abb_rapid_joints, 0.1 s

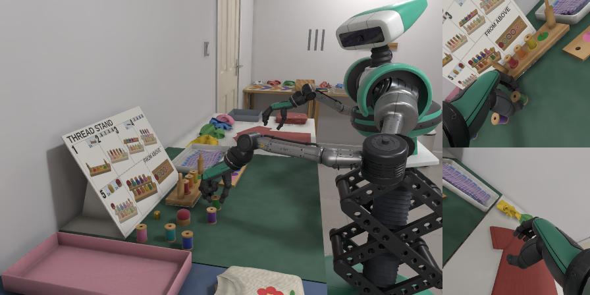R joints -9 48 16 144 28 -71 34, 451 -293 113, 27 -1 -96, 96 -5 27, 47, tips 14 16 124, 21 78 125, 4 78 125, -13 78 122, -28 80 110. L joints 33 68 -26 101 63 -54 11, 555 374 36, 0 0 -100, -99 17 0, 17, tips 15 -31 124, 24 -62 125, 7 -65 125, -10 -40 59, -21 -39 54. Torso joints 185. Base. Camera 331 1307 496, 21 -93 -30, -97 -22 1
T_ROB_R: MoveAbsJ [-9.0,47.8,15.9,143.6,28.2,-70.5,34.0], vmax, fine, tool0;
T_ROB_R: g_MoveTo 46.9;
T_ROB_R: Set_thumb [14.4,15.8,124.3];
T_ROB_R: Set_index [20.8,77.6,125.1];
T_ROB_R: Set_middle [4.2,77.9,125.1];
T_ROB_R: Set_ring [-12.5,78.1,121.9];
T_ROB_R: Set_little [-27.8,79.6,109.6];
T_ROB_L: MoveAbsJ [33.1,68.4,-26.0,100.6,62.8,-54.3,11.5], vmax, fine, tool0;
T_ROB_L: g_MoveTo 17.3;
T_ROB_L: Set_thumb [15.3,-31.0,123.9];
T_ROB_L: Set_index [23.8,-61.8,124.6];
T_ROB_L: Set_middle [6.6,-64.9,125.1];
T_ROB_L: Set_ring [-9.7,-40.1,58.9];
T_ROB_L: Set_little [-21.1,-39.5,53.6];
Set_torso [185.1];
Set_base [0.0,0.0,0.0];

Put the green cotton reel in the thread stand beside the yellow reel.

T_ROB_R: Set_thumb [14.5,15.6,124.3];
T_ROB_R: Set_index [20.8,77.7,125.1];
T_ROB_R: Set_ring [-12.5,78.7,121.9];
T_ROB_R: Set_little [-27.8,79.4,109.6];
T_ROB_L: MoveAbsJ [33.2,68.4,-26.0,100.6,62.9,-54.4,11.5], vmax, fine, tool0;
T_ROB_L: g_MoveTo 2.7;
T_ROB_L: Set_thumb [17.2,-54.7,115.1];
T_ROB_L: Set_index [21.6,-51.9,121.8];
T_ROB_L: Set_middle [6.0,-52.3,120.1];
T_ROB_L: Set_ring [-9.7,-41.1,57.3];
T_ROB_L: Set_little [-21.0,-40.4,52.1];
